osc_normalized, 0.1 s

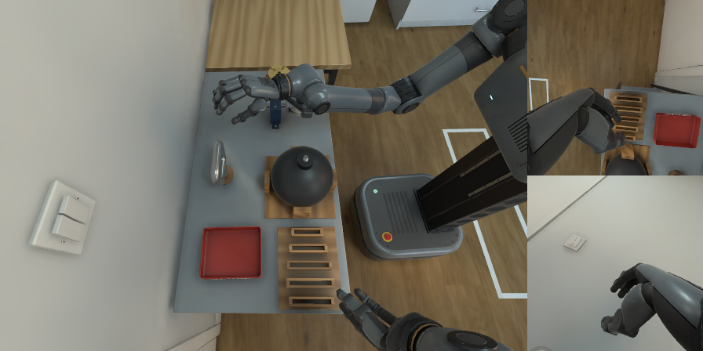R 789 -76 252, 82 33 -47, 47 7 88, 47, tips 17 15 123, 26 78 125, 6 78 124, -15 79 121. L 575 359 234, 51 -65 -56, 36 -43 83, 20, tips 17 -29 124, 25 -65 125, 6 -65 124, -14 -65 121. Camera 707 340 774, 1 -42 -91, -100 6 -4

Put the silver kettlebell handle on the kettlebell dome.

[0.051, 0.041, -0.104, 0.021, 0.193, -0.019, 0.03, 0.000, 0.000, 0.000, 0.000, 0.000, 0.000, 0.000, 0.000, 0.000, 0.000, 0.000, 0.000, 0.000, 0.000, 0.000, 0.000, 0.000, 0.000, 0.59, 0.000, 0.000, 0.000, 0.000, 0.000, 0.000, 0.000, 0.000, 0.000, 0.000, 0.000, 0.000]
